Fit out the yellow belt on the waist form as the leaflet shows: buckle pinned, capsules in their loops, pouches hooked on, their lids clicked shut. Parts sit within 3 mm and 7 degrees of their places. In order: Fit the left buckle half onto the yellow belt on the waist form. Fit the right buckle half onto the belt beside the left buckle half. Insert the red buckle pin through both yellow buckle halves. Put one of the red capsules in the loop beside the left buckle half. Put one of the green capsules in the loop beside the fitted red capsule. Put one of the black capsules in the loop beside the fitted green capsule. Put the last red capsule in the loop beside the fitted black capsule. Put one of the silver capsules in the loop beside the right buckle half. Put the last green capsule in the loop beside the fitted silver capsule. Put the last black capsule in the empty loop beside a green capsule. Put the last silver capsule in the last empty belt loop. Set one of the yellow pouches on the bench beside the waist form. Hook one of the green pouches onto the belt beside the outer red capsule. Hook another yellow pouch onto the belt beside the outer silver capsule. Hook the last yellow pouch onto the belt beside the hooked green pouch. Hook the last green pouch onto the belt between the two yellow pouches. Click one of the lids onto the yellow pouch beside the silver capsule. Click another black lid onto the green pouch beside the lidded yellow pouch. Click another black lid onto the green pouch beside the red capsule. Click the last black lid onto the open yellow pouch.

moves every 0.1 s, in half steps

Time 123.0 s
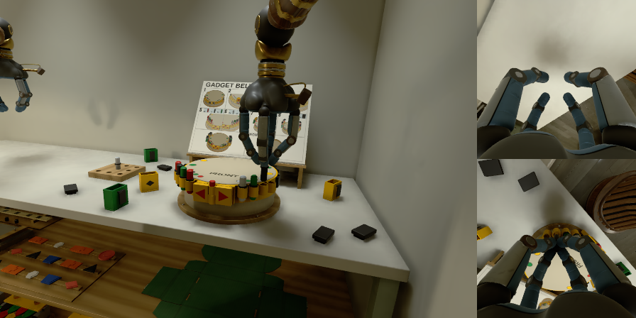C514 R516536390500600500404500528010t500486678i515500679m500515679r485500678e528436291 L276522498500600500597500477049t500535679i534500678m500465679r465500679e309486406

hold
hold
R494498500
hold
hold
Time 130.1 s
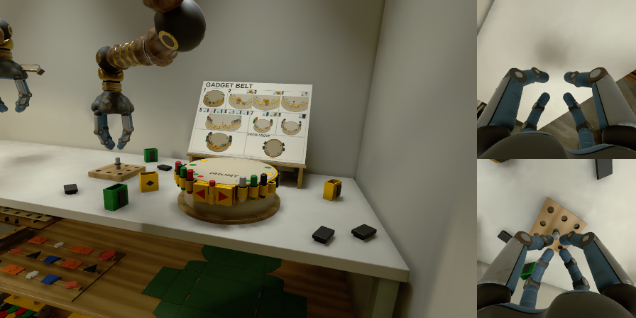C514 R391548468499600500412500548024t500478679i522500679m500522679r478500679e465465395 L275522499500600500597500477049t500535679i534500678m500465679r465500679e309487406

hold
hold
R501506498
R502512499
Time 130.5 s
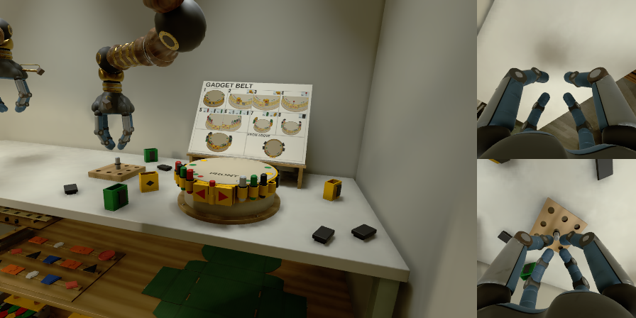C514 R391548468499600500412500548024t500478679i522500679m500522679r478500679e465465395 L275522499500600500597500477049t500535679i534500678m500465679r465500679e309487406

R502522499501502498500
R502530499
R501532498
R504532499
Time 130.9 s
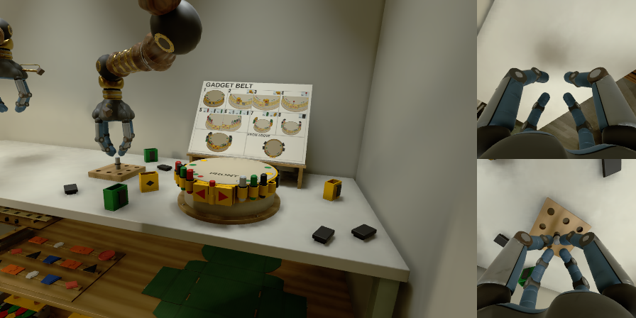C514 R391554468501600500413501549024t500478679i522500679m500522679r478500679e463467395 L275522499500600500597500477049t500535679i534500678m500465679r465500679e309487406

R501528498
R501522496t500502500i497500500m500497500r502500500
R501514498t500505500i495500500m500495500r504500500
R501508498i495500500m500495500r504500500
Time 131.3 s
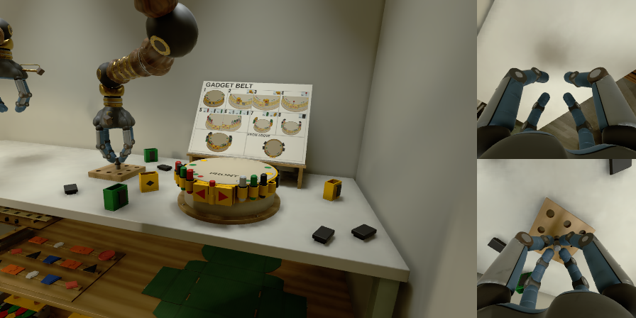C514 R391560469501600500413501549020t500480679i520500679m500520679r480500679e461468394 L275522499500600500597500477049t500535679i534500678m500465679r465500679e309487406

Rt500505500i494500500m500495500r505500500
Rt500505500i494500500m500495500r505500500
Rt500505500i494500500m500497500r505500500
Rt500502499i496500498m500496498r503500499
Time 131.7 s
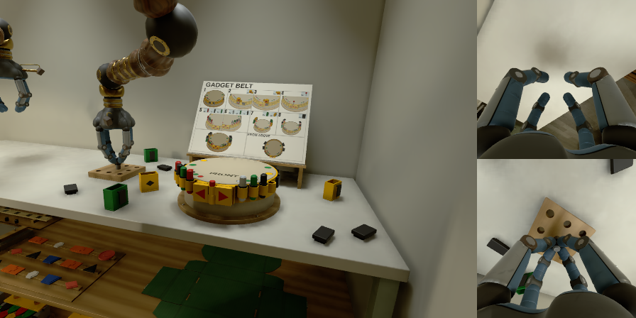C514 R391560468501600500413500549013t500484680i516500680m500517680r483500680e461468394 L275522499500600500597500477049t500535679i534500678m500465679r465500679e309487406

Rt500506496i489500493m500488493r510500494
R503490497t500510493i483500489m500482489r516500490
R503474497t500512492i481500488m500481488r518500489
R507454496m500482489e515484510
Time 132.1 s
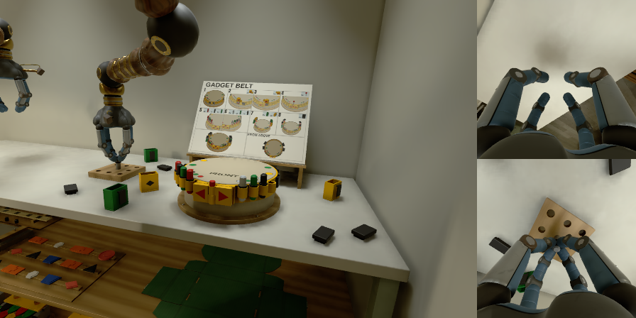C514 R391558468501600500413500549010t500485678i514500679m500515679r485500679e462468394 L275522499500600500597500477049t500535679i534500678m500465679r465500679e309487406

R512438491r517500490
R528436480498496501500t500511494
R548444471498494501500
R570460459500494500500
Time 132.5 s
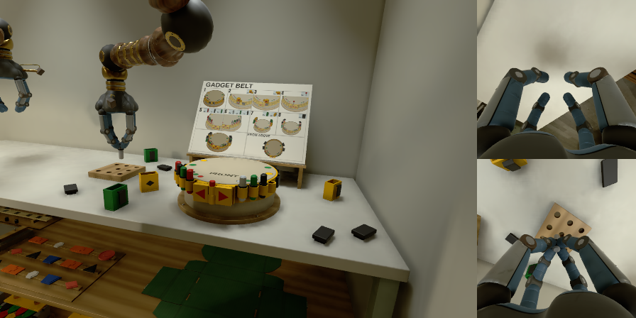C514 R397545465500600500412500547010t500485678i514500679m500515679r485500679e471466391 L275522499500600500597500477049t500535679i534500678m500465679r465500679e309487406

R584472451500492500500e573498454
R590478448498492501500e574494450
R590478448498492499500e569492447
R589480446498492499500e566492443
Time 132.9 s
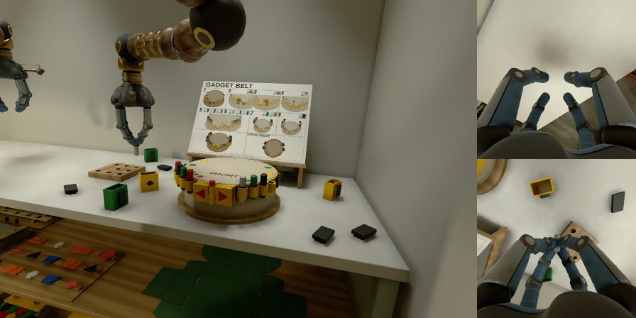C514 R416539454500600501409500542010t500485678i514499679m500515679r485500679e488466378 L276522499500600500597500477049t500535679i534500678m500465679r465500679e309487406

R589480446498492499500e565488440
R590480448498490499500e563484440
R590480448498490501500e560482439
R591484445496492501500e557480435
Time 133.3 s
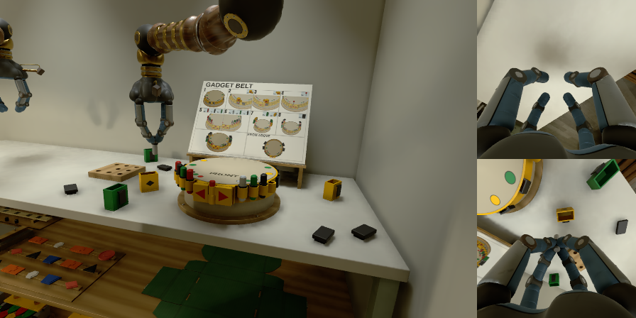C514 R435535443500600501406499535010t500485678i514499679m500515679r485500679e503463362 L276522499500600500597500477049t500535679i534500678m500465679r465500679e309487406

R591488445498492499500e555476434
R592492447498492499500
R592494447498492501500
R590496448498492501500m501483490
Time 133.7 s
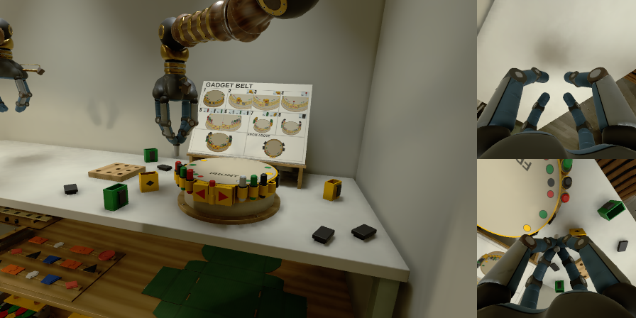C514 R453533433500600501405500530010t500485678i514499679m500515679r485500679e515458345 L276522499500600500597500477049t500535679i534500678m500465679r465500679e309487406

R590496448498492499500
R590496448498490499500
R590496448498490501500
R590496448500492500500
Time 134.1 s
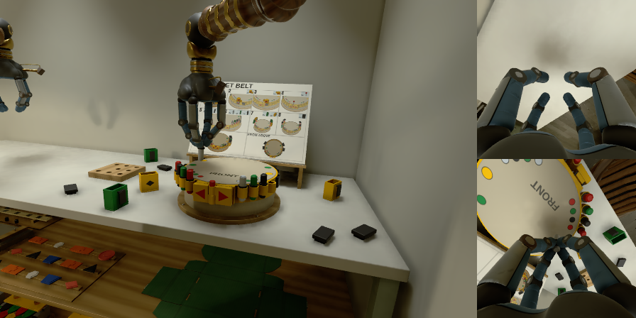C514 R476533420500600500403500522010t500485678i514499679m500515679r485500679e523451328 L276522499500600500597500477049t500535679i534500678m500465679r465500679e309487406

R588496448500492500500
R590496448498492499500
R590496448498492499500
R588496448500492500500
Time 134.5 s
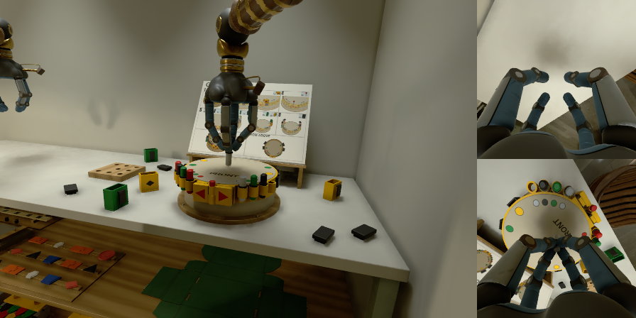C514 R496532409500600500401500516010t500485678i514499679m500515679r485500679e528442311 L276522498500600500597500477049t500535679i534500678m500465679r465500679e309487406

R586496450500492500500
R582498452499494498500
R577500453499494498500
R559506464500494500500
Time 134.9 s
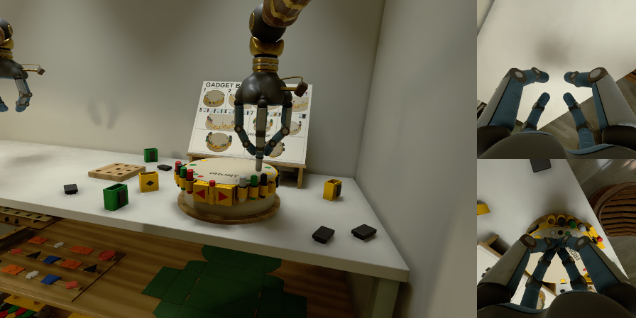C514 R515532398500600500401500511010t500485678i514499679m500515679r485500679e530435298 L276522498500600500597500477049t500535679i534500678m500465679r465500679e309486406

R539512475500496500500
R519512487
R505510495
hold
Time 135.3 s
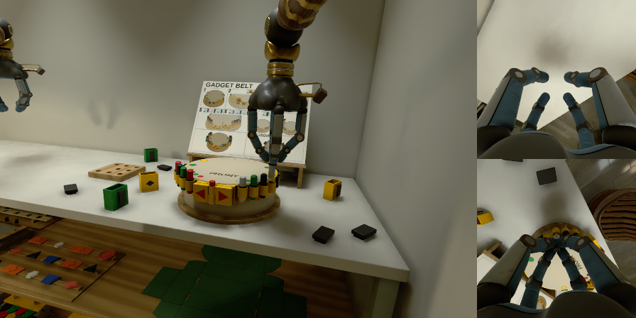C514 R521535395500600500400500509010t500485678i514499679m500515679r485500679e529435295 L276522499500600500597500477049t500535679i534500678m500465679r465500679e309486406

hold
Ri482500489r517501489
hold
hold
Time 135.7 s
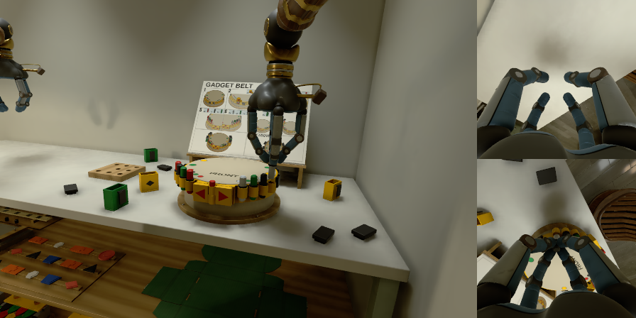C514 R521535395500600500400500509010t500485678i514499679m500515679r485500678e529435295 L276522499500600500597500477049t500535679i534500678m500465679r465500679e309486406

hold
hold
R494498500
hold
hold
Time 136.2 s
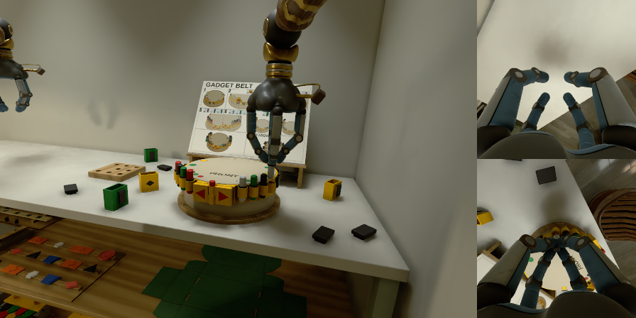C514 R520536395500600500400500509010t500485678i514499679m500515679r485500678e529435295 L276522498500600500597500477049t500535679i534500678m500465679r465500679e309486406

hold
R498500499
R498504501499498498500
R498512501
R498516501
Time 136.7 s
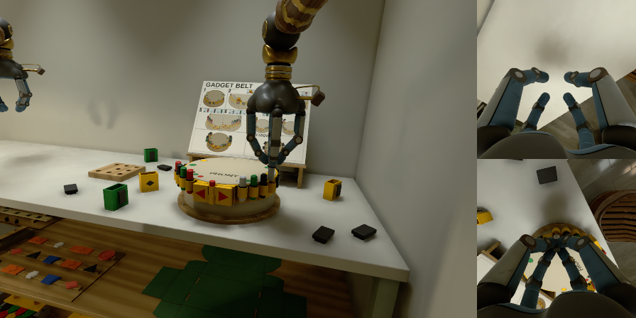C514 R520537395501600500400501508010t500485678i514499679m500515679r485500678e529436296 L276522498500600500597500477049t500535679i534500678m500465679r465500679e309486406

R498520499498500499500
R496522499t500509495i486500492m501487493r513500492
R496526499500500500500t500503499i495500498m500496498r505500498
R498526499t500499500i501500500m500501500r499500500
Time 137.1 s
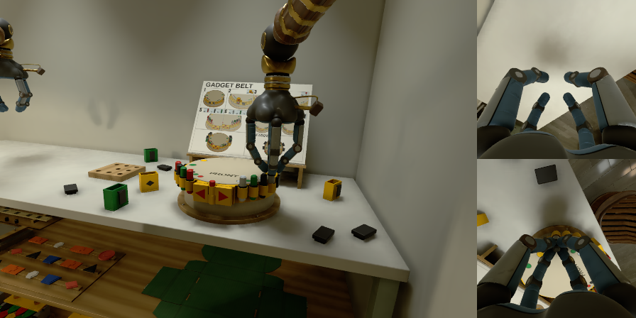C514 R520542396501600498400502508010t500485678i515499679m500515679r485500678e528438298 L276522499500600500597500477049t500535679i534500678m500465679r465500679e309486406

R498518499t500499500i501500500m500501500r499500500
R498510499t500498499i502500499m500501499r498500499
Rt500498499i502500499m500502499r498500499
R496500499t500495500i506500500m500505500r496500500
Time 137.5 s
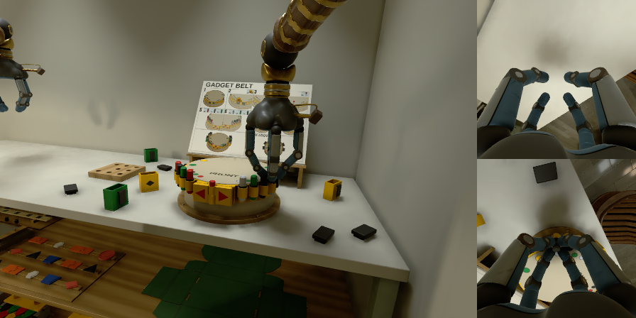C514 R521546396501600499400501508015t500482678i517499679m500517679r482500678e528440298 L276522498500600500597500477049t500535679i534500678m500465679r465500679e309486406

Ri505500500
hold
R498496499
R499490498
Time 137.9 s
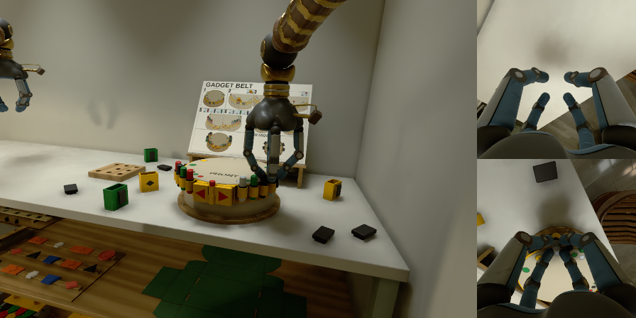C514 R520546396501600499400501508024t500478679i522499679m500522679r479500678e528440298 L276522498500600500597500477049t500535679i534500678m500465679r465500679e309486406

R504482501t500497500i503501500m500503500r496500500
R520476511t500492500i508501500m500509500r491500500
R535476524t500487500i513500500m500514500r486500500
R555484535t500485500i515500500m500515500r485500500
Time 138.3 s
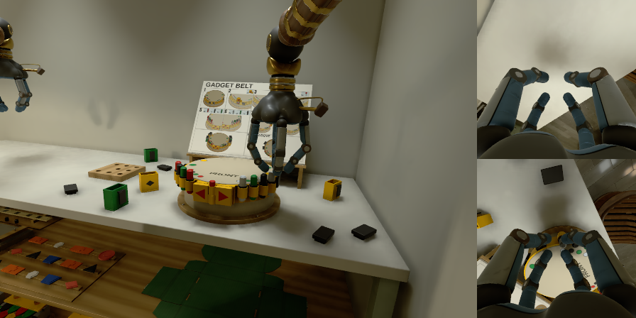C514 R524542398501600499400501508034t500473679i526500679m500527679r473500678e529438300 L276522498500600500597500477049t500535679i534500678m500465679r465500679e309486406

R572494545e514486552
R578500552502502501500r494500501e512490561
R580502553
R582504553
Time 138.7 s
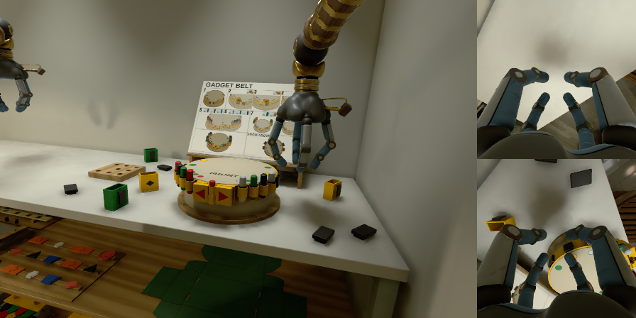C514 R540542408500600499400500509059t500460679i539500679m500539679r461500679e531436312 L276522499500600500597500477049t500535679i534500678m500465679r465500679e309487406

R580504553501502498500
R580504553
R580504553
R577506550502502499500
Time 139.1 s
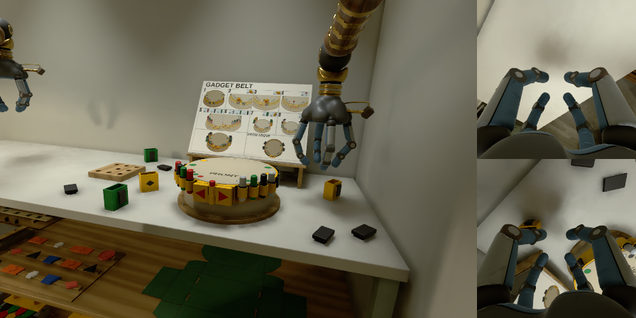C514 R561543422500600499400500509060t500460679i540500679m500540679r460500679e531436329 L276522498500600500597500477049t500535679i534500678m500465679r465500679e309487406

R569510544
R554514533
R535518522
R517516508
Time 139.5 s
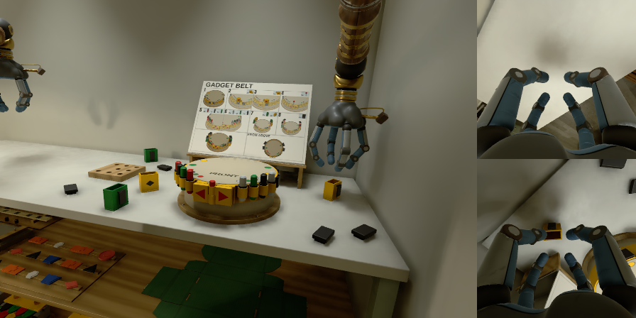C514 R574547431498600499401498510060t500460679i540500679m500540679r460500679e527437345 L276522499500600500597500477049t500535679i534500678m500465679r465500679e309487406

R504510501
R498504499
hold
hold
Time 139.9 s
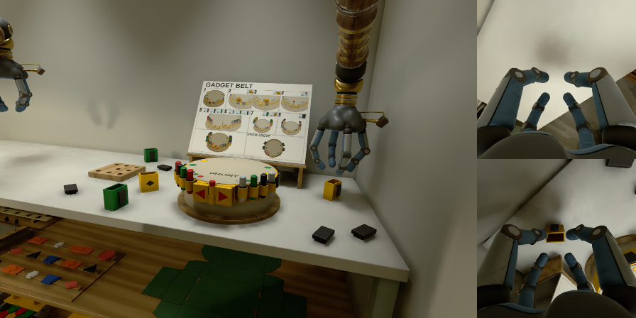C514 R574549431499600500401500510060t500460679i540500679m500540679r460500679e527438347 L276522498500600500597500477049t500535679i534500678m500465679r465500679e309487406

hold
R498502499e495498514
R498508499501496498500e496502518
R498516501501494498500e492508523
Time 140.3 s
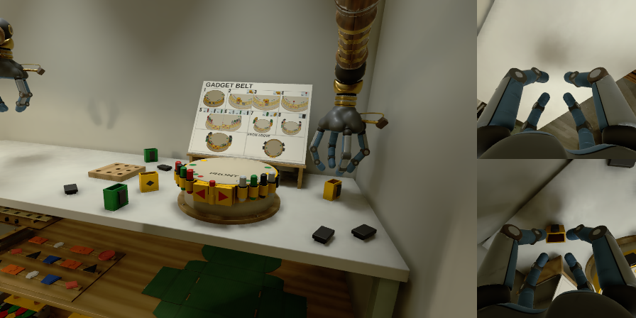C514 R574550431500600500400500510060t500460679i540500679m500540679r460500679e526438347 L276522499500600500597500477049t500535679i534500678m500465679r465500679e309486406

R498524501500492500500
R499528502500492500500
R499530502
R498530499499498498500
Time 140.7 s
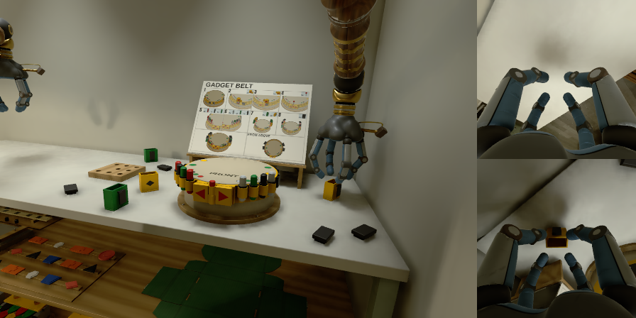C514 R575557432500600500400500504060t500460679i540500679m500540679r460500679e523441352 L276522499500600500597500477049t500535679i534500678m500465679r465500679e309487406

R495524497t500502500i498500500m500497500r503500500
R498514499t500504500i495500500m500495500r506500500
R498506499t500504500m500495500
Rt500504500i495500500m500494500r506500500
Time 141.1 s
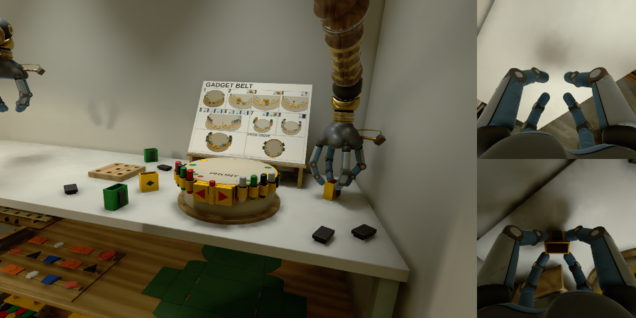C514 R575561432500600500400500504053t500463679i536500679m500536679r465500679e521444355 L276522498500600500597500477049t500535679i534500678m500465679r465500679e309487406

R497498497t500504500i495500500m500495500r506500500
Rt500504500i495500500m500494500r506500500
Rt500501500i498500499m500497499r503500499
Rt500503498i494500497m501493496r507500496
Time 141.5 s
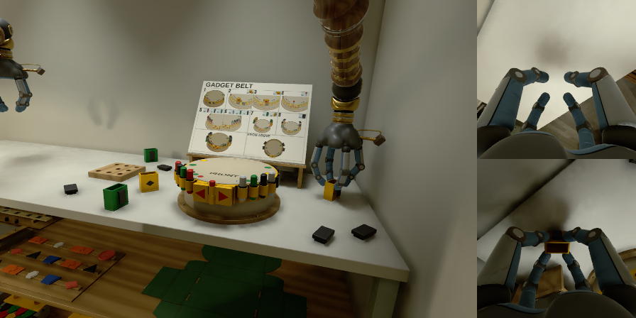C514 R575561432501600500400501504046t500466679i533500679m500532680r468500680e521444355 L276522498500600500597500477049t500535679i534500678m500465679r465500679e309487406

Rt500506497i490500495m501489494r511500494
R496492499t500507497i489501495m501489495r511499495
R494480500m501492496r508498496
R487466499502498499500m502493497r507497497
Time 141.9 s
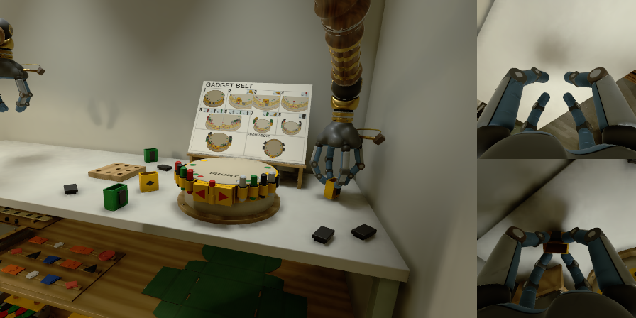C514 R575560432501600500400501504040t500468678i530498677m499528677r473501677e522443354 L276522499500600500597500477049t500535679i534500678m500465679r465500679e309487406

R473454501i492503497
R453446502m502494498r506497498e524474467
R433444505498498501500t500505498i493502497e523472469
R420446509e516480473
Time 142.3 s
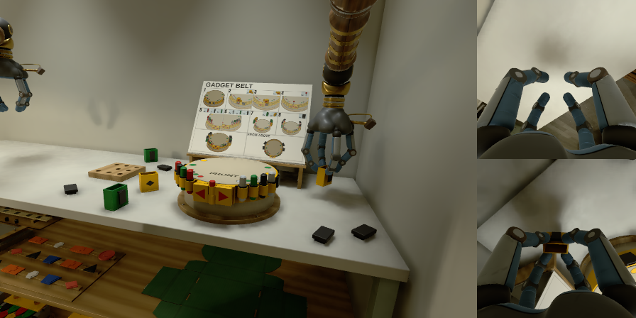C514 R565550433502600500400502502039t500469677i529500677m499528677r473500677e528438343 L276522498500600500597500477049t500535679i534500678m500465679r465500679e309487406

R410450511501498502500e513484478
R408452512501496502500e510486489
R407452510499496502500m503494497e507486494
R409452509e506486500
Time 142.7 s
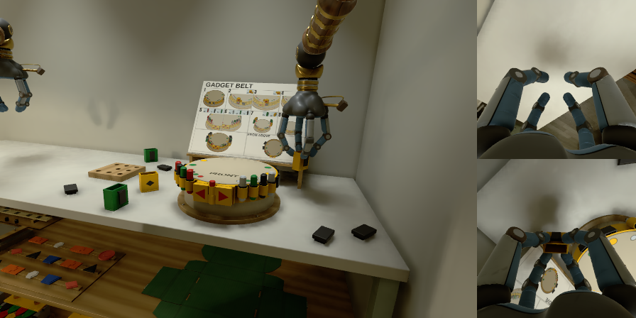C514 R548540436502600501400502500039t500469677i529500677m499527677r473500677e531434337 L276522499500600500597500477049t500535679i534500678m500465679r465500679e309486406

R409454509499498502500e504486507
R408454512499496502500m502495498e501490512
R406458512e500492516
R404468511499496502500t500505497r505497497e498496523
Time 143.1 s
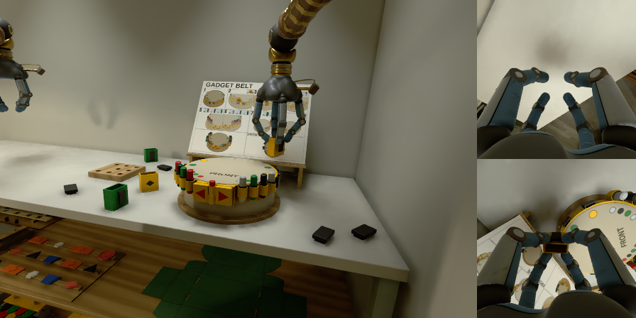C514 R526530438502600500400502498038t500469677i529500677m500527677r473500677e532431337 L276522498500600500597500477049t500535679i534500678m500465679r465500679e309487406

R404478513e493502529
R402490513501496502500m503494498r505497498e488510534
R400502512t500505498e485516537
R399510510498498501500
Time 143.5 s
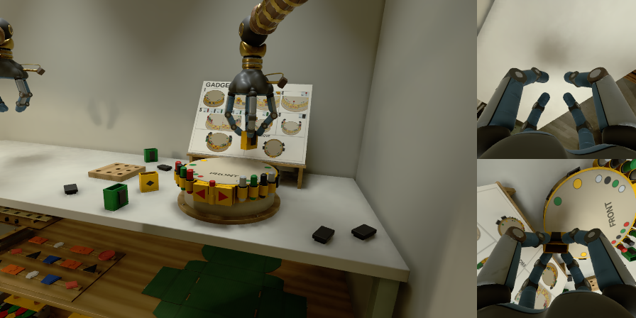C514 R505527441501600501400501496038t500469677i529500677m500527677r473500677e530432342 L276522499500600500597500477049t500535679i534500678m500465679r465500679e309486406

R399510510499496502500
R398510512501496502500
R400510512
R404512511500498500500e474520550
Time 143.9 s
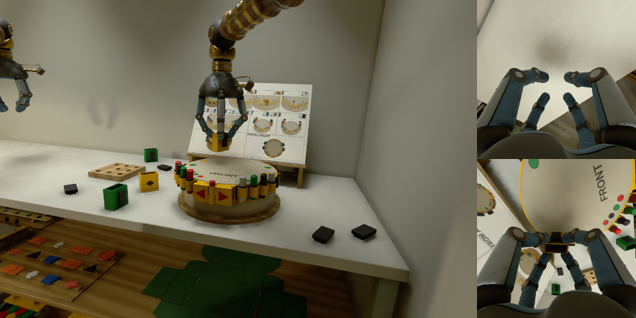C514 R485530444500600500400500494038t500469677i529500677m500527677r473500677e525438351 L276522499500600500597500477049t500535679i534500678m500465679r465500679e309486406

R407514510500496500500e472518553
R422516508
R443518505
R465518501501498502500
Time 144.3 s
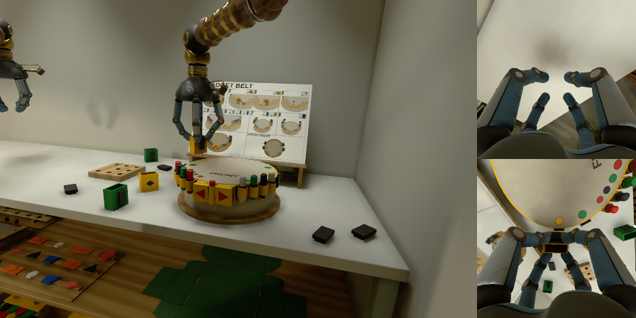C514 R467534446501600500400501492038t500469677i529500677m500527677r473500677e520442360 L276522499500600500597500477049t500535679i534500678m500465679r465500679e309487406

R485514500
R498506499
R499502498
hold
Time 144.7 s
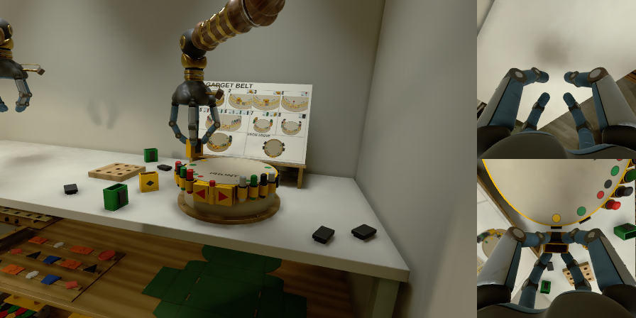C514 R464537446500600500400500491038t500469677i529500677m500527677r473500677e519444360 L276522499500600500597500477049t500535679i534500678m500465679r465500679e309487406

R499498498
hold
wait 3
R501498498i492501497r504496498
hold
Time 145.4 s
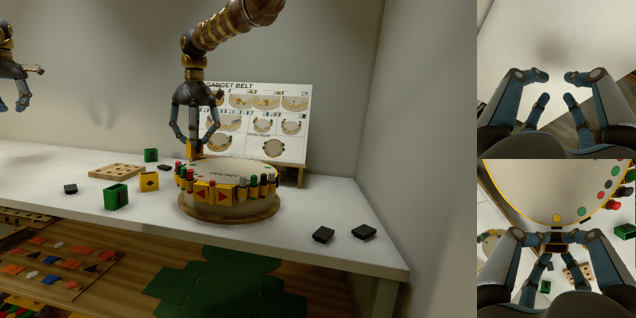C514 R464537447500600500400500491038t500469677i529499677m500527677r473500677e519444360 L276522499500600500597500477049t500535679i534500678m500465679r465500679e309487406

hold
hold
R499500496501500498500
R498502494
R500504494499498498500
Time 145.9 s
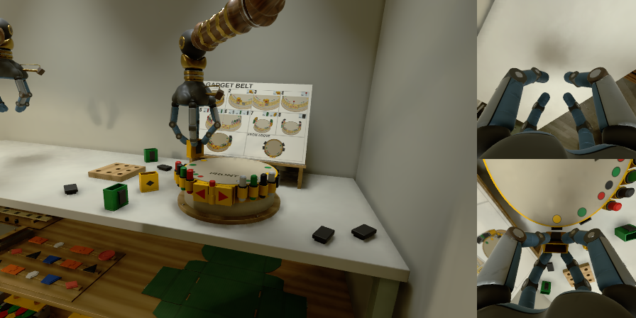C514 R464537446501600501400501491038t500469677i528499677m500527677r473499677e519444360 L276522499500600500597500477049t500535679i534500678m500465679r465500679e309487406

R500508494500496500500
R500512494502498499500
R500514494
R503518495
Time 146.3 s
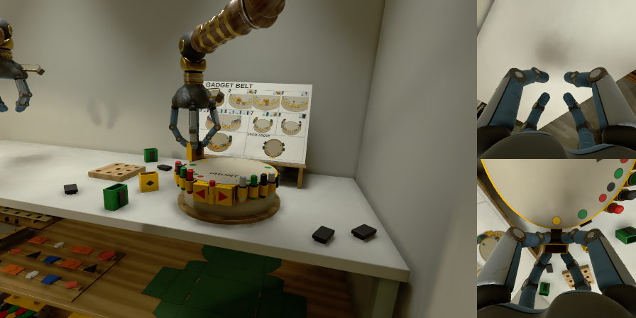C514 R464539446502600501401502490037t500470677i527499677m499527677r473499677e519444359 L276522498500600500597500477049t500535679i534500678m500465679r465500679e309487406

R503522495
R503522495
R501516498
R499510498i495503498m505495497r505496498
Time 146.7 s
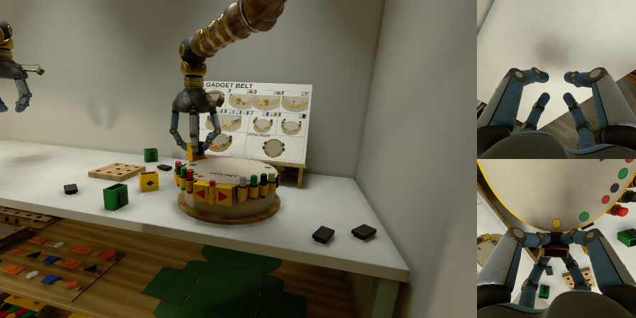C514 R465542445502600501401502490036t500471676i526498676m499526677r473499677e518446359 L276522499500600500597500477049t500535679i534500678m500465679r465500679e309487406

R499506496
hold
hold
R499500496
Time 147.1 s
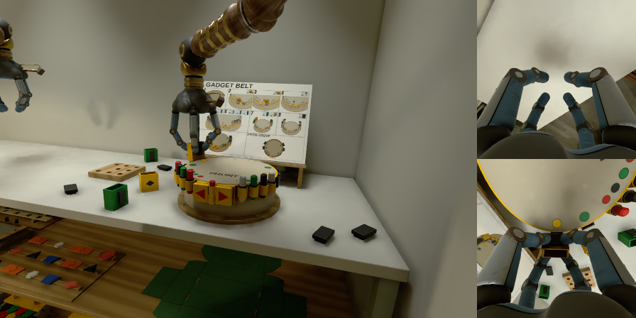C514 R465542445502600501401502490036t500471676i526498676m499526676r473499677e518446359 L276522499500600500597500477049t500535679i534500678m500465679r465500679e309487406

R499494496
R499484496
R499474498i495504498m505496498
R499476498
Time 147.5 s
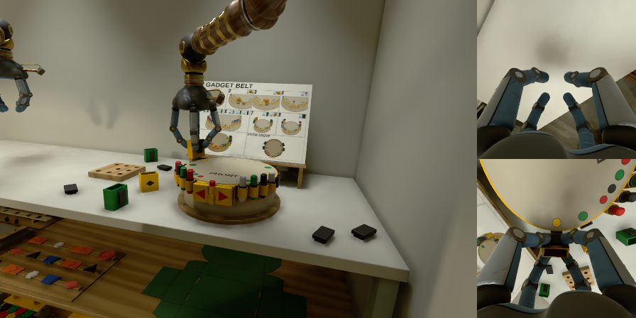C514 R465539445502600501401502490036t500470676i527498676m499526676r473499677e519445359 L276522499500600500597500477049t500535679i534500678m500465679r465500679e309487406

R499482496
R499490498
hold
hold
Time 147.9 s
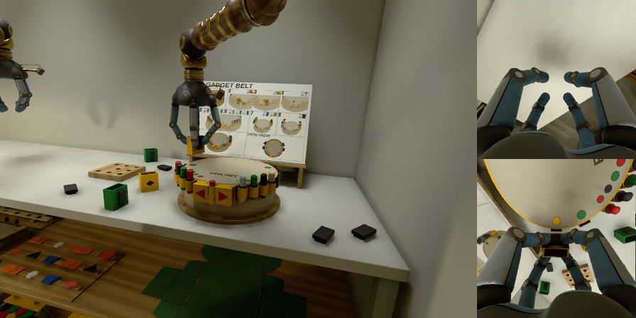C514 R465537445502600501401502490036t500470676i527498676m499526676r473499677e519444359 L276522498500600500597500477049t500535679i534500678m500465679r465500679e309487406

hold
hold
R498494499
R492492500i496505498r505495498
R478502504501500502500
